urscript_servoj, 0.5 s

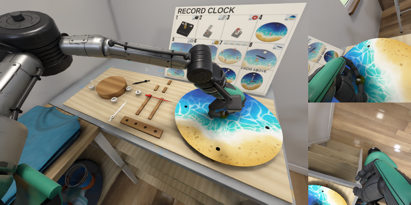R joints 127 124 -93 132 -65 91 -51, 338 -346 117, 40 82 -40, -17 -37 -92, 14, tips 15 32 125, 21 62 126, 4 62 126, -12 61 122, -28 64 109. L joints 120 32 -107 111 82 -43 28, 494 -45 33, 0 0 -100, -56 83 0, 12, tips 17 -28 107, 17 -64 108, 7 -45 63, -10 -42 56, -22 -42 51. Torso joints 148. Base. Head 23 32. Camera 192 35 367, 62 33 -71, 38 -92 -10
servoj([2.2159, 2.1675, -1.6267, 2.3106, -1.1411, 1.5942, -0.8929]) # right
rq_move(217) # right
set_thumb([0.015, 0.032, 0.125]) # right
set_index([0.021, 0.062, 0.126]) # right
set_middle([0.004, 0.062, 0.126]) # right
set_ring([-0.012, 0.061, 0.122]) # right
set_little([-0.028, 0.064, 0.109]) # right
servoj([2.0904, 0.5637, -1.8656, 1.9310, 1.4268, -0.7588, 0.4963]) # left
rq_move(224) # left
set_thumb([0.017, -0.028, 0.107]) # left
set_index([0.017, -0.064, 0.108]) # left
set_middle([0.007, -0.045, 0.063]) # left
set_ring([-0.010, -0.042, 0.056]) # left
set_little([-0.022, -0.042, 0.051]) # left
set_torso([0.148])
set_base([0.000, 0.000, 0.0000])
set_head([0.3985, 0.5593])

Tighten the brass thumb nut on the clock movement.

servoj([2.2110, 2.1674, -1.6378, 2.3087, -1.1485, 1.5868, -0.8981]) # right
rq_move(216) # right
set_index([0.021, 0.062, 0.125]) # right
servoj([1.7715, 0.4641, -1.5357, 1.5473, 2.0050, -1.1251, -0.8689]) # left
rq_move(255) # left
set_thumb([0.017, -0.034, 0.104]) # left
set_index([0.019, -0.055, 0.104]) # left
set_middle([0.007, -0.045, 0.062]) # left
set_torso([0.151])
